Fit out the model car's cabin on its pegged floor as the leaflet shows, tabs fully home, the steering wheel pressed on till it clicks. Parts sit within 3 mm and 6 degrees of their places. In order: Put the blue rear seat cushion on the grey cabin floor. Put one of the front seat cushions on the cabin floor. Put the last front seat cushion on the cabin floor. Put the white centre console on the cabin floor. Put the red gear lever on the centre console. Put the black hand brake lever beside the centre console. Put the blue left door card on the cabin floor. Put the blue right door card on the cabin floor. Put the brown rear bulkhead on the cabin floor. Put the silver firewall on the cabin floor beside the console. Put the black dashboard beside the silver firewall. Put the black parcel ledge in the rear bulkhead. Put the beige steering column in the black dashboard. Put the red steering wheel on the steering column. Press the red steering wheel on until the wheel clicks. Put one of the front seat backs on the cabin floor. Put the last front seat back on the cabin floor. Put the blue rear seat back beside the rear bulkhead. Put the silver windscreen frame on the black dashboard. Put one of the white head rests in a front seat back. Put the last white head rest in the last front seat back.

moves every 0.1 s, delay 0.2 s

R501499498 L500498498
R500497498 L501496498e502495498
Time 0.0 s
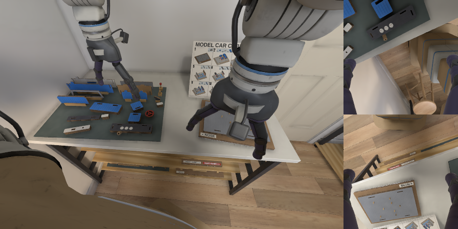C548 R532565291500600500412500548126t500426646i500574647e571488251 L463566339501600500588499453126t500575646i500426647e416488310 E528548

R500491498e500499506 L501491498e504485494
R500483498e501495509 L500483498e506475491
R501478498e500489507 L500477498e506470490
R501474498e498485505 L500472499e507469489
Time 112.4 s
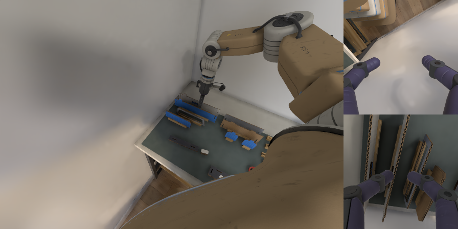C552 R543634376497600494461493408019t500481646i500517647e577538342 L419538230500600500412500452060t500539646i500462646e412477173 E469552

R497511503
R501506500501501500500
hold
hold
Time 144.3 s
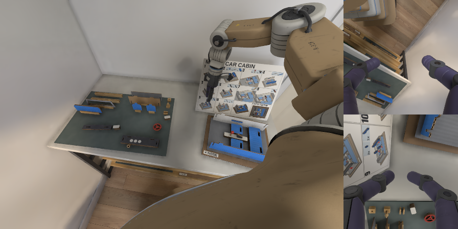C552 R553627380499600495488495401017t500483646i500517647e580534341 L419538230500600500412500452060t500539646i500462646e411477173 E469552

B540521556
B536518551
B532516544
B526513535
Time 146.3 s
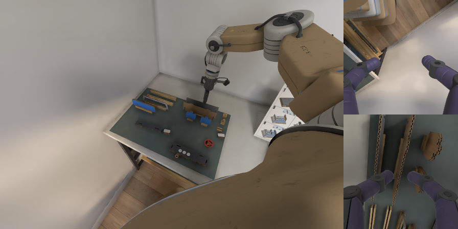C552 R549633379498600493468493406020t500481646i500518647e576539342 L419538230500600500412500452060t500539646i500462646e412477173 E469552

R500506499
hold
hold
hold
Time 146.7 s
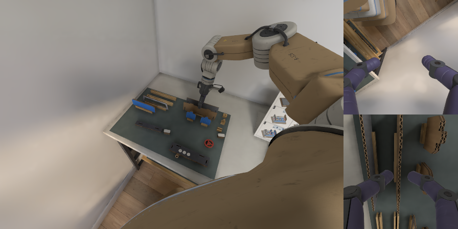C552 R546640379496600492456491411020t500481646i500518647e573544342 L420538230500600500412500452060t500539646i500462646e412477173 E469552

hold
hold
R499498499
hold
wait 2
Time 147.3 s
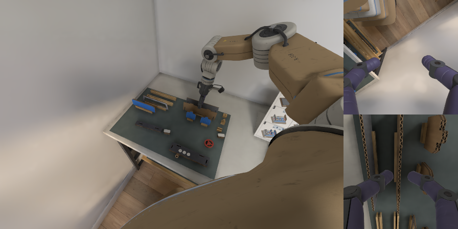C552 R546640379496600492456491410020t500481646i500518647e573544343 L419538230500600500412500452060t500539646i500462646e412477173 E469552

R500506498
R501513498501500499500
R500515499
R500511499
R500506499
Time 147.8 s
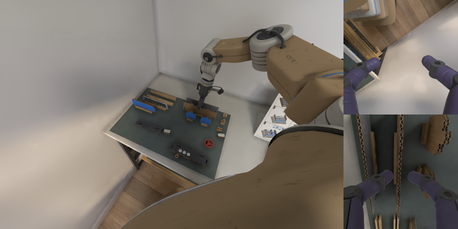C552 R546643379497600493456492410020t500481646i500518647e572546343 L419538230500600500412500452060t500539646i500462646e412477173 E469552

hold
hold
hold
Rt500505500i500494500
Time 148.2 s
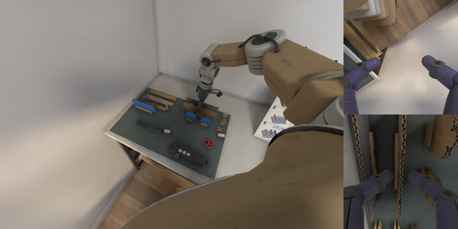C552 R546647379497600493456492410020t500481646i500518647e570548342 L420538230500600500412500452060t500539646i500462646e412477173 E469552

hold
Rt500505500i500494500
Rt500505500i500493499
Rt500505500i500494499
Rt500505500i500494500
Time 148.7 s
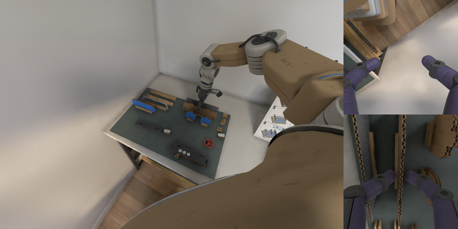C552 R546647379497600493456492410010t500486646i500513647e571548342 L419538230500600500412500452060t500539646i500462646e412477173 E469552

Rt500505500i500495500
Rt500502499i500497499
Rt500505497i500492495
Rt500506496i500490494
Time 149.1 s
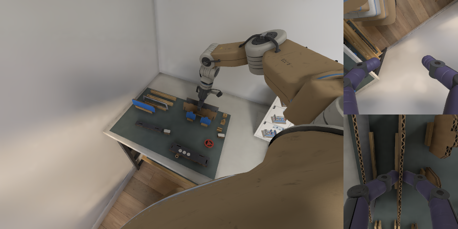C552 R546647379497600493456492410001t500490647i500508648e571548342 L419538230500600500412500452060t500539646i500462646e412477173 E469552

R500492498t500508497i500489495
R500480498i500490496
R500466499
R501454499
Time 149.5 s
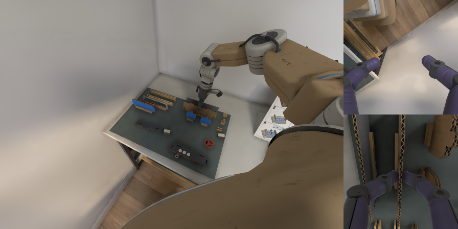C552 R546646379497600493456493410000t500491646i500507646e571548342 L419538230500600500412500452060t500539646i500462646e412477173 E469552

R501451498
R500455498e503474499
R500465498e500475499
R500476498
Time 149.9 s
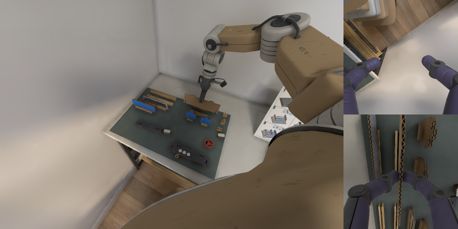C552 R546628379496600494456493410000t500491646i500507646e576538342 L420538230500600500412500452060t500539646i500462646e412477173 E469552

R500486499
R500493499
hold
hold
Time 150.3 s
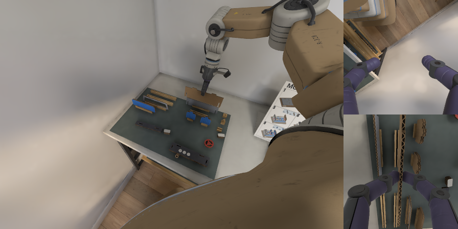C552 R546617379497600494456493410000t500492646i500507646e577530342 L419538230500600500412500452060t500539646i500462646e412477173 E469552

hold
hold
hold
R500499498
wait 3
B496497495
B489492486
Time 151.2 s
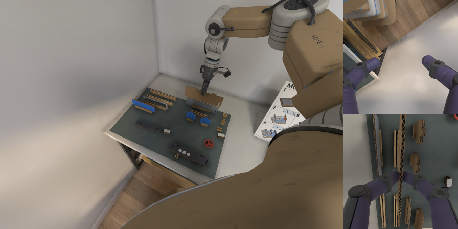C552 R546617379497600493456492410000t500492646i500507646e577530342 L419538230500600500412500452060t500539646i500462646e412477173 E469552

B481486476
B474480466
B467475458
B461473452
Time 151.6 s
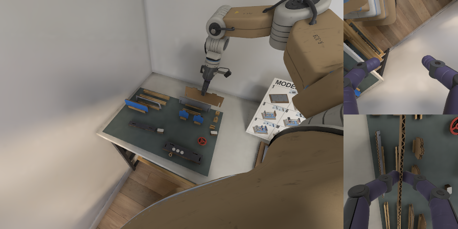C552 R547617378497600493456493410000t500492646i500507646e576530343 L420538229500600500412500452060t500539646i500462646e413477171 E469552

B456470446
B455468443
B453467441
B451466440
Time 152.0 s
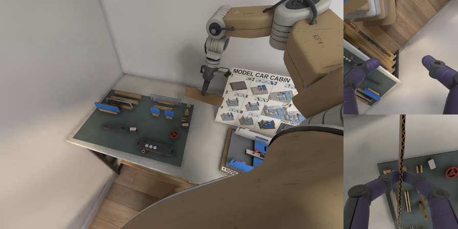C552 R546617378497600493456492410000t500492646i500507646e573530344 L420538230500600500412500452060t500539646i500462646e410478171 E469552

B454468443
B458470448
B462472452
B468477459
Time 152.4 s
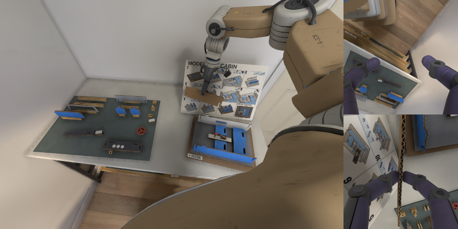C552 R546617379496600493456492410000t500492646i500507646e571530344 L419538230500600500412500452060t500539646i500462646e410477171 E469552

B475482468
B483487478
B491493488
hold
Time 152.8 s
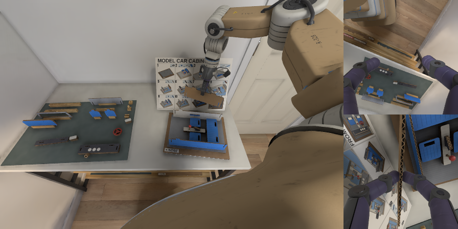C552 R545617379496600493456492410000t500492646i500507646e573530343 L419538230500600500412500452060t500539646i500462646e410477173 E469552

hold
hold
hold
hold
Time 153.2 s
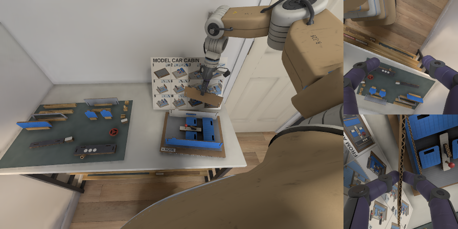C552 R546617379497600493456492410000t500492646i500507646e577530342 L419538230500600500412500452060t500539646i500462646e412477173 E469552

hold
hold
hold
R502498494501492500500
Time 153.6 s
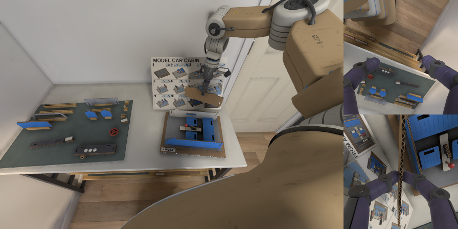C552 R546617379497600493456492410000t500492646i500507646e577530342 L419538230500600500412500452060t500539646i500462646e412477173 E469552

R506498488501483500500
R510498482502474501500
R511498477502467501500
R512498475502464501500
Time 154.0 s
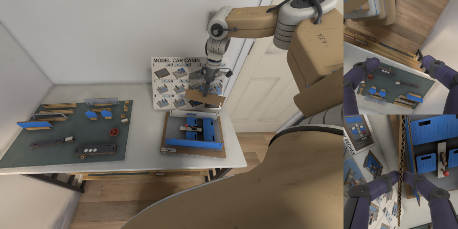C552 R548617376498600494472494404000t500492646i500507646e580529341 L420538230500600500412500452060t500539646i500462646e412477173 E469552

R511497476501464500500
R512497476501464500500
R512498476501464500500
R512498475501463500500e518497491
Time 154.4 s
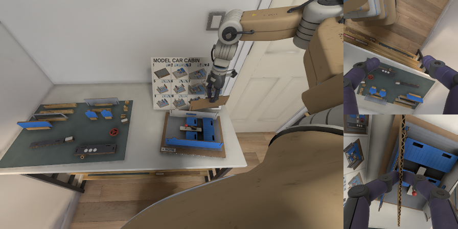C552 R552617366499600496526497404000t500492646i500507646e590528337 L419538230500600500412500452060t500539646i500462646e412477173 E469552

R512498475501463500500e515497491
R512498475500463499500
R512498476500464499500
R512499476500463499500
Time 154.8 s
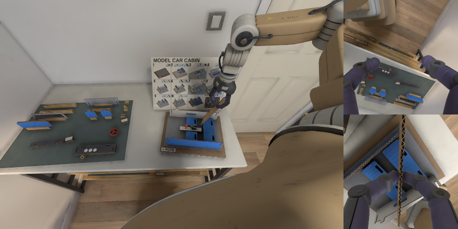C552 R558616355501600499573499432000t500492646i500507646e599527333 L419538230500600500412500452060t500539646i500462646e412477173 E469552

R511502477500465498500
R508511482500473499500
R505520489499484499500
R502519494499492499500
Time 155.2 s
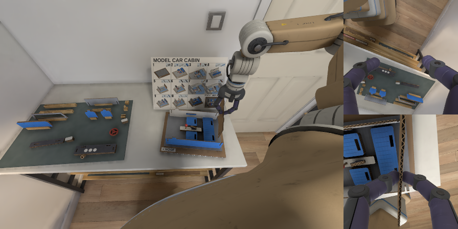C552 R562618346503600501598497479000t500492646i500507646e606529329 L419538230500600500412500452060t500539646i500462646e412477173 E469552

R500512497500498500500
R501506498
hold
R500498499
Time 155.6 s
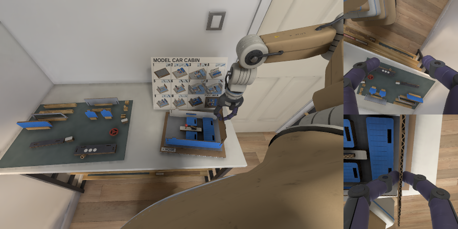C552 R564625344504600500599496489000t500492646i500507646e605532330 L419538230500600500412500452060t500539646i500462646e412477173 E469552

hold
hold
hold
R500499498
hold
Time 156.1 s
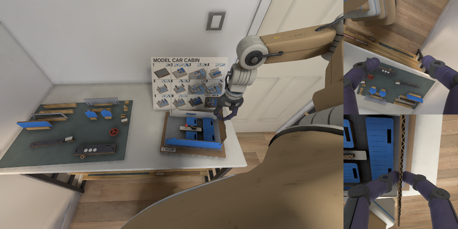C552 R564625344504600500599496489000t500492646i500507646e606532330 L419538230500600500412500452060t500539646i500462646e412477173 E469552

R500500498
R500503499
R500504499
R500504499
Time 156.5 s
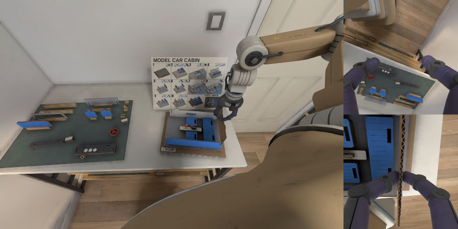C552 R564626344504600500599496489000t500492646i500507646e606532330 L419538230500600500412500452060t500539646i500462646e412477173 E469552

R500504499
R500504498
R499504498
R499504499
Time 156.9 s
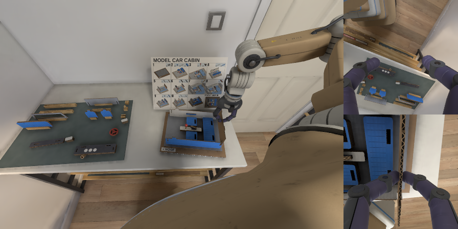C552 R564629344504600500599496489000t500492646i500507646e605533330 L419538230500600500412500452060t500539646i500462646e412477173 E469552

R500504499
R500503499
R500503499
R500504499
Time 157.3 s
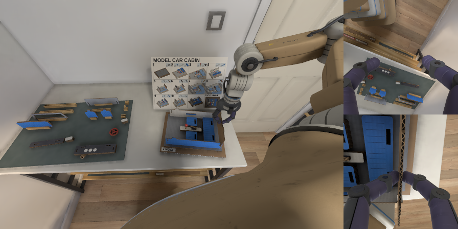C552 R564631344504600500599496489000t500492646i500507646e604534331 L419538230500600500412500452060t500539646i500462646e412477173 E469552

R500504498
R500504498e499506501
R500504499e502507500
R500504499e501506501
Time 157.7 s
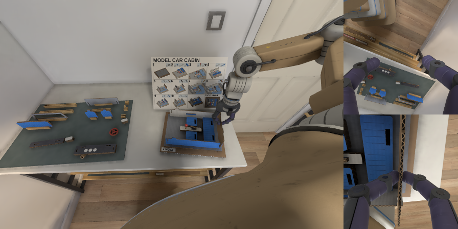C552 R564633344504600500599496489000t500492646i500507646e604535331 L419538230500600500412500452060t500539646i500462646e412477173 E469552

R500504499e500504501
R500504499
R500504498
R500504498
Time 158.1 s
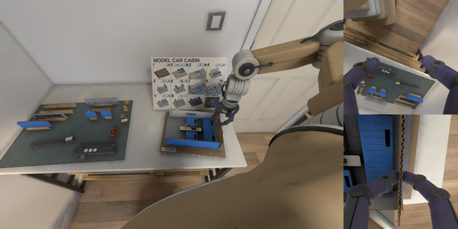C552 R564636344504600500599496489000t500492646i500507646e604537331 L419538230500600500412500452060t500539646i500462646e412477173 E469552

R500504499
R500504499
R500504499
R500504499
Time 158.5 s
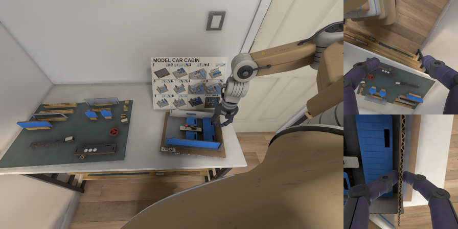C552 R564638344504600500599496489000t500492646i500507646e603538331 L419538230500600500412500452060t500539646i500462646e412477173 E469552

R500504499
R500504499
R500502499
R500498499
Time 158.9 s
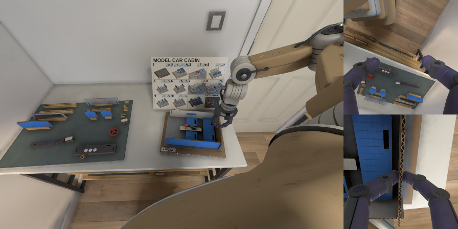C552 R564641344504600500599496489000t500492646i500507646e603540332 L419538230500600500412500452060t500539646i500462646e412477173 E469552

hold
R500499499
hold
hold
hold
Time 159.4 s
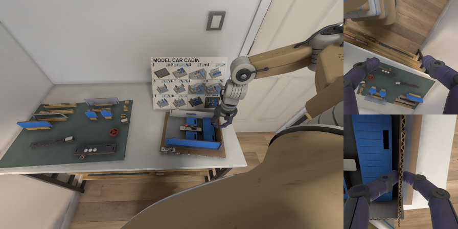C552 R564641344504600500599496489000t500491646i500507646e603540332 L419538230500600500412500452060t500539646i500462646e412477173 E469552

Rt500506498
R500499498t500503499i500495498
Rt500499500i500501500
Rt500498500i500502500
Rt500496500i500504500
Rt500492500i500508500
hold
Rt500496500
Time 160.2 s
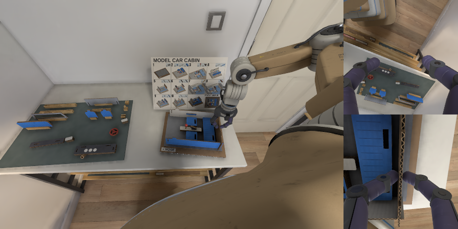C552 R564641344504600500599496489006t500488646i500510647e603540332 L419538230500600500412500452060t500539646i500462646e412477173 E469552

Ri500502500
R500493499
R500484499
R500478499
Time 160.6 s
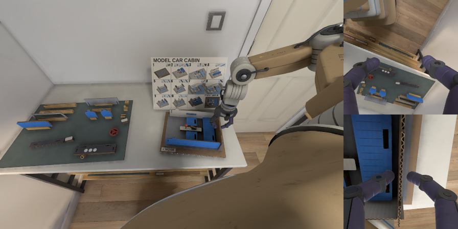C552 R564641344504600500599496489017t500483646i500516647e603540332 L419538230500600500412500452060t500539646i500462646e412477173 E469552

R500474499
R500477499
R500483499
R500490499
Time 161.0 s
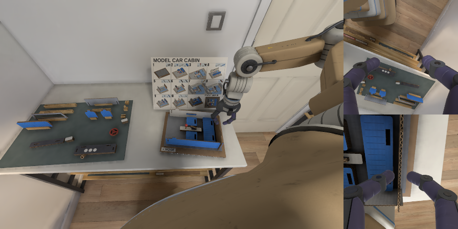C552 R564631344503600501599497489017t500483646i500516647e605537330 L419538230500600500412500452060t500539646i500462646e412477173 E469552

R500495499
hold
hold
hold
B502501503
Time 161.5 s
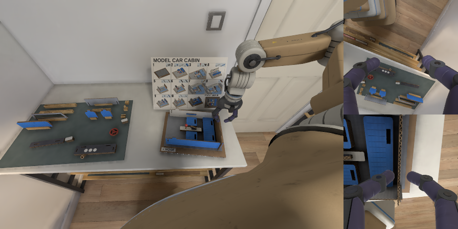C552 R564628344504600500599496489017t500483646i500516647e606536329 L419538230500600500412500452060t500539646i500462646e412477173 E469552

B508505509
B515510518
B521514527
B528519535
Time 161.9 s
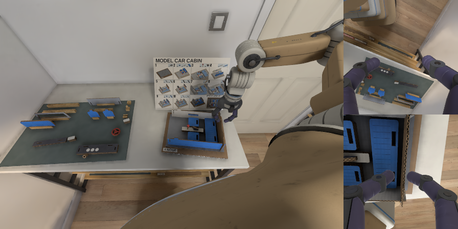C552 R563628344503600500599497489017t500483646i500516647e606536329 L419538230500600500412500452060t500539646i500462646e411477174 E469552

B534524543
B538527548
B542529552
B544530555
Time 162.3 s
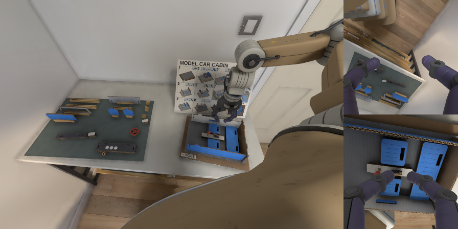C552 R563628344504600500599496489017t500483646i500516647e609535327 L419538230500600500412500452060t500539646i500462646e412477174 E469552

B544531556
B545532557
B543530553
B540528551
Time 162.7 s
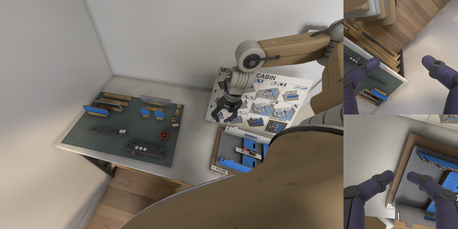C552 R564628344504600500599496489017t500483646i500516647e610535326 L419538230500600500412500452060t500539646i500462646e413477173 E469552

B536525546
B532522540
B525517531
B519513523
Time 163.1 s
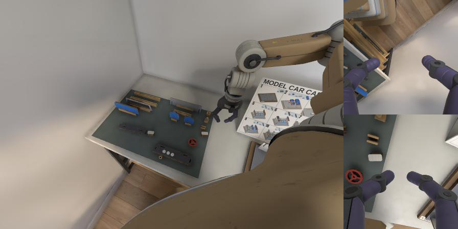C552 R564628343504600500599496489017t500483646i500516647e610535327 L420538230500600500412500452060t500539646i500462646e414477173 E469552

B512508514
hold
hold
R501499500500501500500i500501500
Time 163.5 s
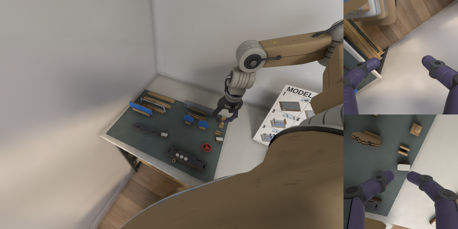C552 R564628343504600500599496489017t500483646i500516647e608535329 L420538230500600500412500452060t500539646i500462646e413477172 E469552

R498500506500508500500t500499500i500502500
R494501513500517501500
R491503521500528501500i500501500
R489504526500537501500
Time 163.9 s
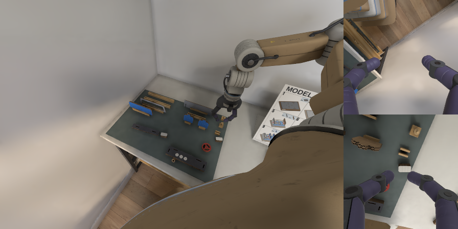C552 R563629346504600500598496481019t500482646i500517647e605535330 L419538230500600500412500452060t500539646i500462646e412477173 E469552

R488504529500541501500
R488503530500542501500
R489504530500542500500
R488504530500542500500
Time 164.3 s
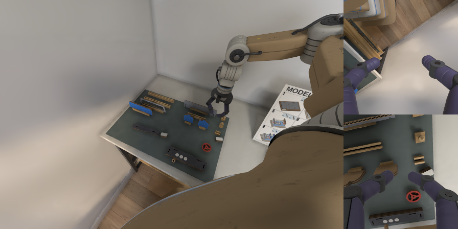C552 R559631358501600497572497431020t500482646i500518647e599536334 L419538230500600500412500452060t500539646i500462646e412477173 E469552

R488504531499543500500e471504511
R488504530499542500500
R488504530499542499500
R489505528499539499500
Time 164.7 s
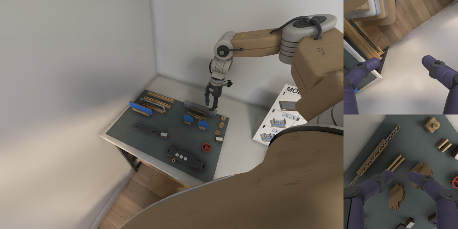C552 R554633372499600495517495402020t500482646i500518647e588539339 L419538230500600500412500452060t500539646i500462646e412477173 E469552

R491509523499533499500
R493513517500525499500
R496514509501514499500
R499512503
